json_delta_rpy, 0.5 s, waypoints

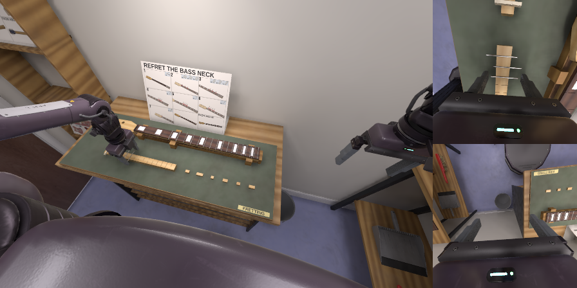R 420 -291 305, 0 0 -100, 0 100 0, 110. L 399 498 40, 0 0 -100, 100 2 0, 72. Base. Head 16 54. Camera 125 21 679, 56 16 -82, 27 -96 0

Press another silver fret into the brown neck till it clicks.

{"right": {"position": {"x": 0.0, "y": 0.1, "z": -0.1}, "rotation": {"roll": 0.1, "pitch": 0.0, "yaw": 0.0}}, "left": {"position": {"x": 0.3, "y": -0.1, "z": -0.1}, "rotation": {"roll": 0.0, "pitch": 0.3, "yaw": 0.0}, "grip": 0.32}}
